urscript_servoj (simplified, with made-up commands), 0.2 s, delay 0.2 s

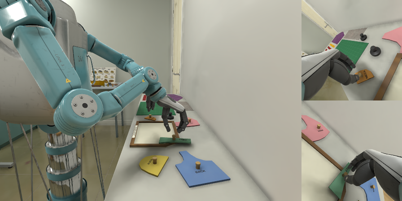R joints 29 23 -46 107 3 -87 56, 474 -136 62, 0 -1 -100, 99 -15 0, 24, tips 15 27 124, 21 66 125, 4 66 125. L joints 64 28 -92 105 37 -111 139, 421 174 61, 0 0 -100, -48 -88 0, 24, tips 15 -28 124, 21 -66 126, 4 -66 125. Torso joints 391. Base. Camera 308 -752 319, 12 97 -22, 99 -13 -1
right: servoj([0.5126, 0.3950, -0.8068, 1.8652, 0.0607, -1.5166, 0.9737])
right: rq_move(191)
right: set_thumb([0.015, 0.027, 0.124])
right: set_index([0.021, 0.066, 0.125])
right: set_middle([0.004, 0.066, 0.125])
left: servoj([1.1188, 0.4851, -1.6121, 1.8399, 0.6373, -1.9325, 2.4259])
left: rq_move(193)
left: set_thumb([0.015, -0.028, 0.124])
left: set_index([0.021, -0.066, 0.126])
left: set_middle([0.004, -0.066, 0.125])
set_torso([0.391])
set_base([0.000, 0.000, 0.0000])

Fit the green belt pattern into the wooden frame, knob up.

right: servoj([0.4869, 0.3934, -0.8264, 1.8007, 0.0327, -1.4358, 0.9942])
right: rq_move(192)
right: set_thumb([0.015, 0.028, 0.124])
right: set_index([0.021, 0.067, 0.125])
left: rq_move(192)
left: set_thumb([0.015, -0.027, 0.124])
left: set_middle([0.004, -0.067, 0.125])
set_base([0.000, 0.000, 0.0002])
